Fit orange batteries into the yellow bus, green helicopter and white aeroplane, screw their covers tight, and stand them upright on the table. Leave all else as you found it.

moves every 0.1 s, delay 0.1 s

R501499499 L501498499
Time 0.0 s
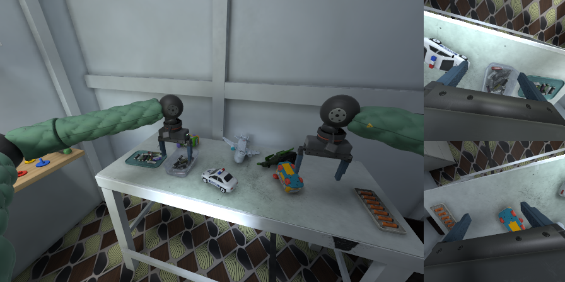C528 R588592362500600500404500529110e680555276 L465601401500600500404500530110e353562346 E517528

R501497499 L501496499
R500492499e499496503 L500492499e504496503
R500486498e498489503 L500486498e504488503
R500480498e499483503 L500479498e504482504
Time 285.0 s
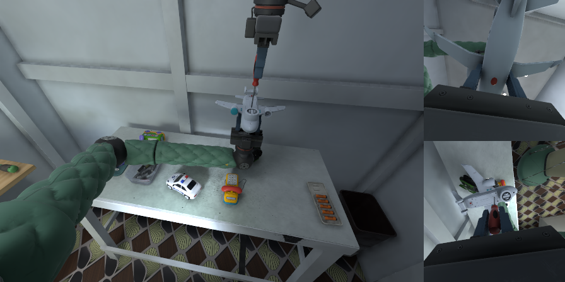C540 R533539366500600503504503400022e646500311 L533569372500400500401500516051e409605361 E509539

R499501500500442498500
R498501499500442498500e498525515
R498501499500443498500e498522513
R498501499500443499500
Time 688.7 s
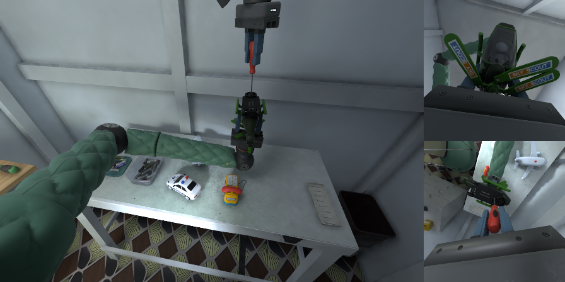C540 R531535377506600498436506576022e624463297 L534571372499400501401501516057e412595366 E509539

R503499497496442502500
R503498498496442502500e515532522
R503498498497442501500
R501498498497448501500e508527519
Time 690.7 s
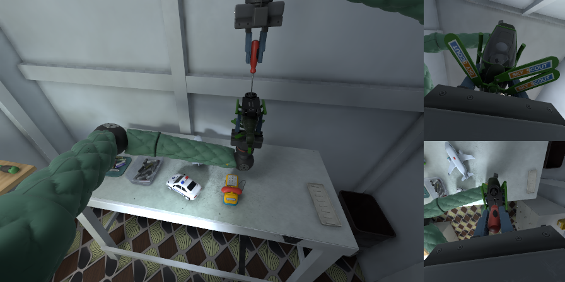C540 R532535379506600497599494515022e636509323 L533571372500400501401500516057e412595365 E509539

R498499498497463501500e496511507
R499499498499481501500e498501502
R499498498500493500500
hold
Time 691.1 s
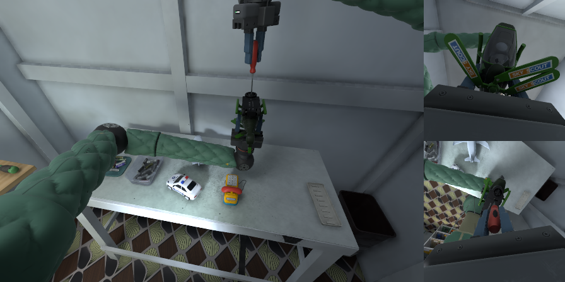C540 R531535379506600497587496550022e636510324 L533571371500400501401501516057e412595365 E509539

hold
hold
hold
hold
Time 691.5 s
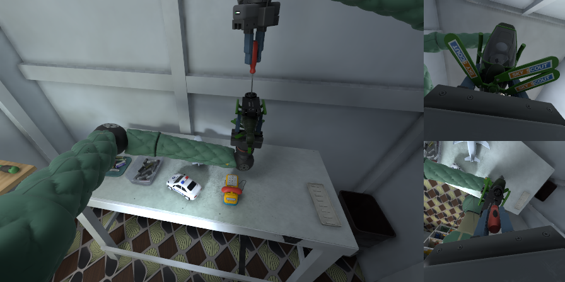C540 R531535379506600497587496550022e636510324 L533571372500400501401501516057e412595365 E509539

R499499498500503500500e498499501
R498500498500506500500e498493498
R499504498501507500500e499493497
R500508498501510500500e500494497
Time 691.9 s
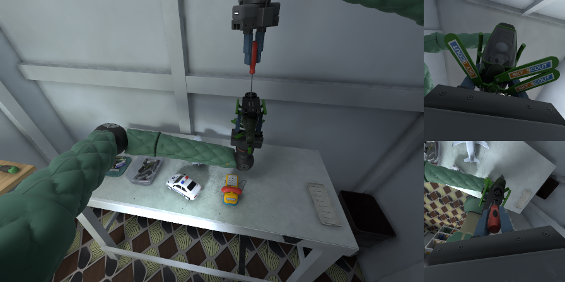C540 R531536379506600497590496543022e636506322 L533571371500400501401501516057e412595365 E509539

R502506499502525499500e500493497
R502503499502541498500e499491497
R502502499503548498500e498489496
R502502498503551498500
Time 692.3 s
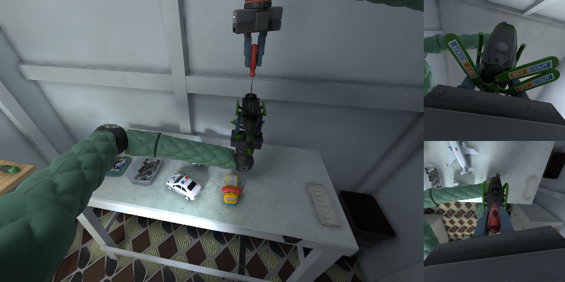C540 R532537379506600497600494493022e637500319 L534572372500400501401500516057e412595365 E509539

R502502497503552498500e498488494
R502502497503552498500
R502502497504551498500e497486494
R502502497504551498500e496484493
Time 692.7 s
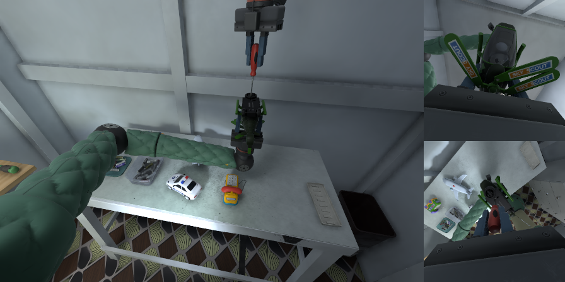C540 R533537379506600497567494426022e637493314 L534572372500400501401500516057e412595365 E509539

R501502496503551498500
R501503495503552498500e493485494
R500503496503550498500e492483494
R499502496503549498500e493490498
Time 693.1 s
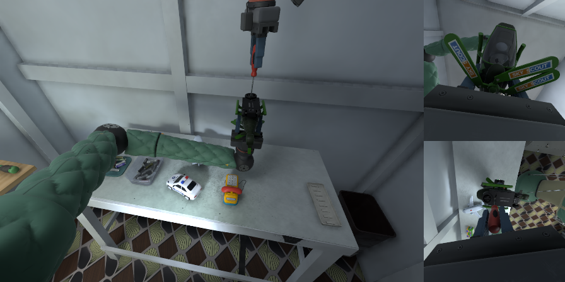C540 R534537378505600497497497400022e635483308 L534572372500400501401500516057e412595365 E509539

R499502496503549498500
R499503496503549498500
R498503496502551498500e488485496
R497503496502551498500e485481495
